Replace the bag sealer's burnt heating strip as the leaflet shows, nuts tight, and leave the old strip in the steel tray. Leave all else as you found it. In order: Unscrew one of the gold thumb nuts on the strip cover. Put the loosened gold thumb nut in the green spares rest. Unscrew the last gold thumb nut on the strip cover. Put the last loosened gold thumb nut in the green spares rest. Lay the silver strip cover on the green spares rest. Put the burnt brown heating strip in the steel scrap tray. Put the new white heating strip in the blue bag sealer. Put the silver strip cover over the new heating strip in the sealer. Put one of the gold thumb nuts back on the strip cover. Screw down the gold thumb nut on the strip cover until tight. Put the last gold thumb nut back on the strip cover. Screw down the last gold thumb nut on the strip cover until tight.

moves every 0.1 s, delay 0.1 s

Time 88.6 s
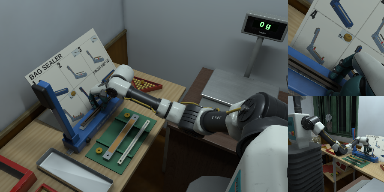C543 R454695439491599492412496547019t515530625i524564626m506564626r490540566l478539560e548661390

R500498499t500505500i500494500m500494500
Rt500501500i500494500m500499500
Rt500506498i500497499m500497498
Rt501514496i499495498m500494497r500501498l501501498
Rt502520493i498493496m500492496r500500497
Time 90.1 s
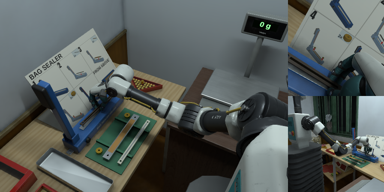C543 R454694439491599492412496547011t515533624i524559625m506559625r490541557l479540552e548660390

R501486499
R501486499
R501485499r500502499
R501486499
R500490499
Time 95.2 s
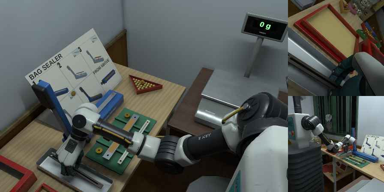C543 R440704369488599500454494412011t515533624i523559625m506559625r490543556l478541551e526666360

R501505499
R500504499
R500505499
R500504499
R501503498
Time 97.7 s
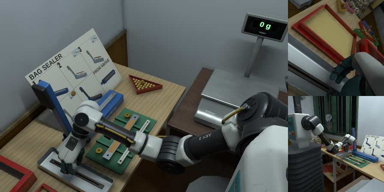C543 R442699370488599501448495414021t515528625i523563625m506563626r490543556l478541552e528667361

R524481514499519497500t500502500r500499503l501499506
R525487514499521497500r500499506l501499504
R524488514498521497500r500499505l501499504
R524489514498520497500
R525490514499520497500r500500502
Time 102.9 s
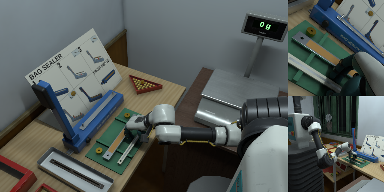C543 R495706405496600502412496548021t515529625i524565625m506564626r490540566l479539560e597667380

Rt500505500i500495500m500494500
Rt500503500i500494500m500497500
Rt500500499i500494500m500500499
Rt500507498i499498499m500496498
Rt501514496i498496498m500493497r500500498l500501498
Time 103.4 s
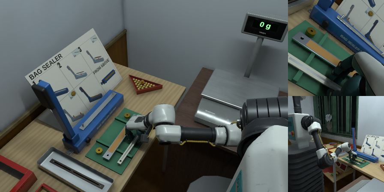C543 R494706405496600502412496548014t515531625i525559626m506560626r490540566l479539560e597667380

Rt502520494i498494497m500491496r500500497l501500497
Rt502519494i499492497m500490496r500500497l501500497
R499497499i499492497r500500497l501500497
R499489499r500500497
R497479501r500500497l500500498
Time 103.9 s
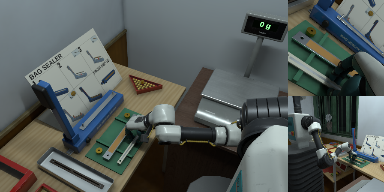C543 R495706405496600502412496548011t515533625i524559625m507559626r490540562l479539556e597667380

R489470510r500500497l500500498
R479467520
R469470531r500501498l500501498
R463477537
R460482540
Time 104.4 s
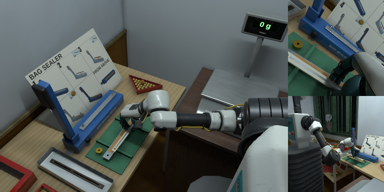C543 R488694412496600502412496548011t515533625i524559625m507559626r490540558l479540553e590661392

R459483540r499501499l500501499
R457485538501499500500
R456489535
R455495531t502519494r500501499l500501499
R457500526
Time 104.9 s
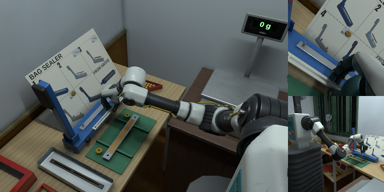C543 R467687432497600501412496547011t515533625i524559625m507559626r490542557l478541551e562663393

R469508515
R483513507
R495511501
R500504499
hold
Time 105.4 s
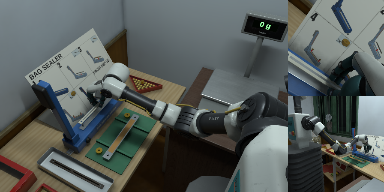C543 R453691440497600502412496547011t515533625i524559625m507559626r490542556l478542551e544661388

hold
hold
hold
R501498499
R502497499
Rt503518494i499493498m498490495r500501500
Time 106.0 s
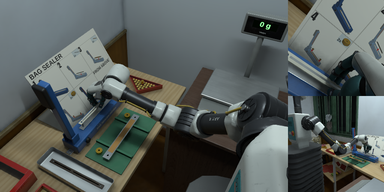C543 R453691439497600502412496547011t515533625i524559625m507559626r490542556l478542551e544661387

hold
hold
R501499498
R501500498501499499500
R501501498501498499500
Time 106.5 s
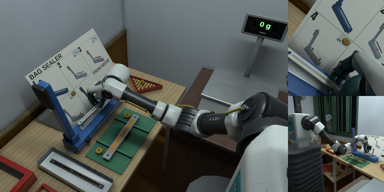C543 R454691439497600502412496547011t517533625i524560626m506558625r490543556l478542551e544661388

R501501499
R501501499501499500500t500518493i498492497m500491496
R501502499501499500500
R501502498
R501503499
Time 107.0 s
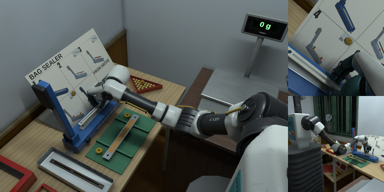C543 R454693440497600504411496545011t516533624i524559625m506558625r490543556l478542551e544662387

hold
hold
R501500499
R501498499
R501496499
R501494499
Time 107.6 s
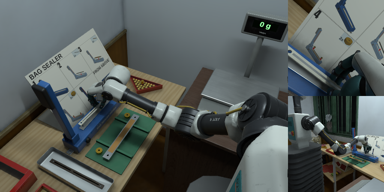C543 R454693440497600504411496544011t516533624i524560625m506558625r490543556l478542551e544662387

hold
hold
hold
R501497498499499500500t500518494
R501497498499498501500
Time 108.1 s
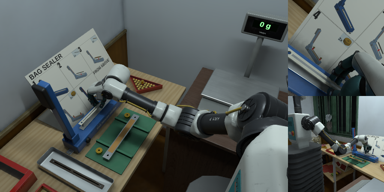C543 R454692440497600504411496544011t516533624i524560625m506558625r490543556l478542551e544662388

R501497499499497501500
R501498499499497501500
hold
hold
hold
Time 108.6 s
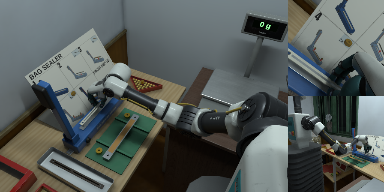C543 R454691440496600502409496541011t515533624i524559625m506559625r490543556l478542551e545661389

R500499498
R500500498500501500500
R500501498
R501502499
R501503499
R501502499
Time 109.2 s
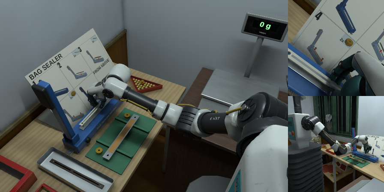C543 R454692439496600502409496542011t515533624i524559625m506559625r490543556l478542551e545661388

hold
R501499499
Rt500517495
hold
hold
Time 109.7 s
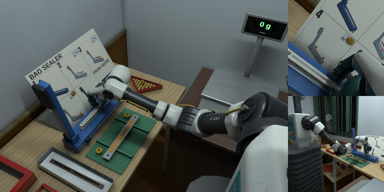C543 R454694439496600502409496542011t515533624i524559625m506558625r490543556l478542551e545661388

R501499498
R501501498
R500503498
R500503499
R500502499
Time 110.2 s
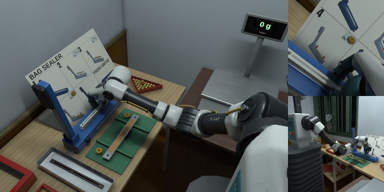C543 R454695439496600502409496542011t515533625i524559625m506558625r490543556l478542551e545662388

hold
hold
Rt500514496i500495498m499493497
Rt500505499i500498499m500498499
Rt500499500i500501500m500501500
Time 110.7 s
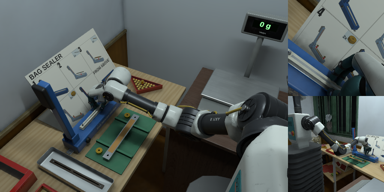C543 R453695439496600502409496542011t515532625i524559625m506558625r490543556l478542551e545662387

Rt500497500i499503500m500503500
Rt500496499i500505500m500505500
Rt500488499i500512500m500513500r500498503l500498504
Ri500510500m500511500r500499503l500499503
Rt500494500r500498506l501498505
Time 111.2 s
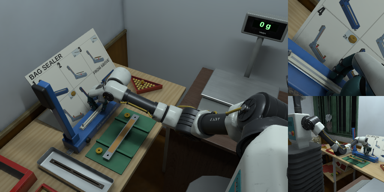C543 R454696439496600502409496542031t515523624i524569625m506569625r490542558l478541553e545662387

R501497499t500500501r500500504l501500503
Rt500501500r500500504l500500503
Rt500501500r500500502l500500502
Rr500500502
Rr500500502l500500501
Rl500500501
R501496499r500499501
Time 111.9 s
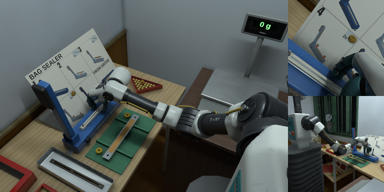C543 R454696439496600502409496542037t515521624i524572625m506572625r490541565l478540558e545662388

R501489498
R503481496
R511478487l501499501
R523482475500501500500
R532490465500502500500
